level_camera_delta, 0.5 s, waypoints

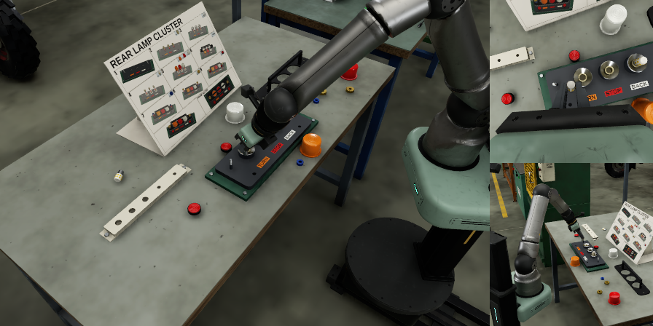R 7 714 742, -33 88 35, 72 0 69, 17. Base. Camera 810, 0 73 69, 100 -1 0

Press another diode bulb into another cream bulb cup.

R508513533522494523492 B500500500
